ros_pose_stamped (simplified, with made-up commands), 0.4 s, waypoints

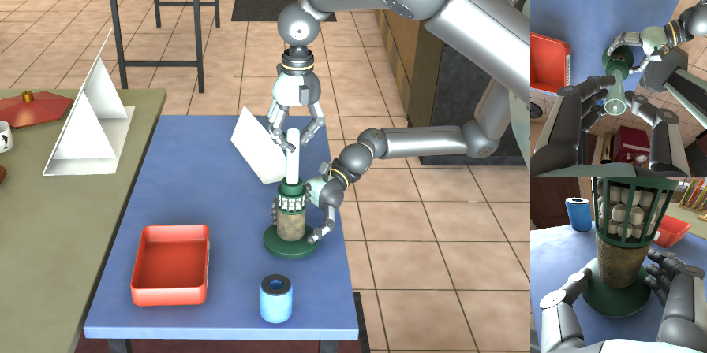R 540 0 38, 51 81 -30, 86 -47 19, 81, tips 0 -50 145, 23 49 147, 0 49 147, -23 48 146. L 543 9 254, 0 0 -100, -92 -39 0, 21, tips 0 16 142, 23 -13 143, 0 -23 146, -23 -13 143. Base. Camera 428 1065 822, 14 -84 -52, -99 -16 0
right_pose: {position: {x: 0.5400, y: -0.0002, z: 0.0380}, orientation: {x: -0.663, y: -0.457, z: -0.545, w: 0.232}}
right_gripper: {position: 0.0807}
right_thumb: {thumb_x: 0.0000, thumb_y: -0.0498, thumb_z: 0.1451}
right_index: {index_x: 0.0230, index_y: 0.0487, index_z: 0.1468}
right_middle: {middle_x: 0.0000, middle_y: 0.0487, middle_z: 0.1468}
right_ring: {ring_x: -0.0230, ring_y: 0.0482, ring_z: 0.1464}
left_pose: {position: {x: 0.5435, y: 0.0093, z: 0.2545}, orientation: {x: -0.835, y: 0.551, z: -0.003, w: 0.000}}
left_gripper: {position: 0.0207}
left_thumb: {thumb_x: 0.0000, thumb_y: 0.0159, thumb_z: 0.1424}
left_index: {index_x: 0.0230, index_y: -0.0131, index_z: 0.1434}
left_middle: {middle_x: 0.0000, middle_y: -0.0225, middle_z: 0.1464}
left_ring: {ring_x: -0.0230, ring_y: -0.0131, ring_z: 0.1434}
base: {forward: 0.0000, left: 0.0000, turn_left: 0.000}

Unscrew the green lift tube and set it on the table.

right_pose: {position: {x: 0.5388, y: -0.0009, z: 0.0284}, orientation: {x: -0.667, y: -0.460, z: -0.539, w: 0.229}}
right_gripper: {position: 0.0877}
right_thumb: {thumb_x: 0.0000, thumb_y: -0.0567, thumb_z: 0.1441}
right_index: {index_x: 0.0230, index_y: 0.0491, index_z: 0.1468}
right_middle: {middle_x: 0.0000, middle_y: 0.0491, middle_z: 0.1468}
right_ring: {ring_x: -0.0230, ring_y: 0.0512, ring_z: 0.1474}
left_pose: {position: {x: 0.5463, y: 0.0082, z: 0.2545}, orientation: {x: -0.946, y: 0.325, z: -0.005, w: -0.001}}
left_gripper: {position: 0.0050}
left_thumb: {thumb_x: 0.0000, thumb_y: -0.0031, thumb_z: 0.1334}
left_index: {index_x: 0.0230, index_y: -0.0061, index_z: 0.1414}
left_middle: {middle_x: 0.0000, middle_y: -0.0036, middle_z: 0.1404}
left_ring: {ring_x: -0.0230, ring_y: -0.0061, ring_z: 0.1414}
base: {forward: -0.0002, left: 0.0001, turn_left: 0.000}
